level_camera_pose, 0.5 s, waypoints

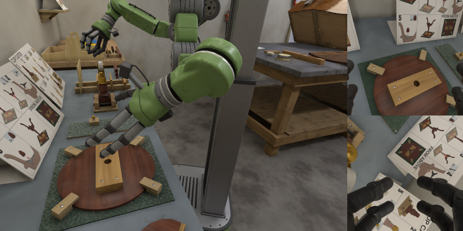R -383 190 960, -47 73 -50, -24 -65 -72, 29, tips 18 -22 146, 18 23 146, -18 23 146, -18 -23 146. L -127 233 388, -77 58 25, 15 -21 97, 126, tips 18 74 147, 18 -74 147, -18 -74 147, -18 74 147. Base. Camera 484, 2 48 88, 100 -4 0
R404547490453573450476435428029t500500500i500500500m500500500r500500500 L468558347423558525515479597126t500500500i500500500m500500500r500500500 B500500500

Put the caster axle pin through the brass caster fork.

R410561473431568477430428498025t501501501i500498500m500498500r500502500 L469558347422558525515479597126
